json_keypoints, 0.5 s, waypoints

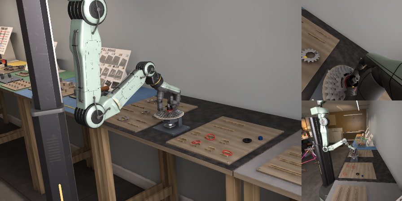R 430 189 92, 2 0 -100, 95 31 1, 19, tips 22 29 129, 23 82 131, 8 53 78, -13 51 69. Base. Camera -66 -1510 691, 22 93 -29, 96 -26 -8
{"arm": {"points": [428.7, 189.0, 212.2, 411.9, 183.0, 91.9, 449.0, 194.9, 92.5], "thumb": [21.9, 29.3, 129.2], "index": [22.8, 81.6, 130.7], "middle": [8.1, 53.2, 78.2], "ring": [-13.5, 51.0, 68.8]}, "base": [0.0, 0.0, 0.000]}

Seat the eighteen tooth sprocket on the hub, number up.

{"arm": {"points": [428.8, 189.0, 212.4, 409.7, 182.3, 92.1, 451.5, 195.7, 92.7], "thumb": [21.9, 25.9, 129.2], "index": [22.3, 86.0, 130.6], "middle": [8.1, 52.7, 82.2], "ring": [-13.5, 49.5, 72.8]}}
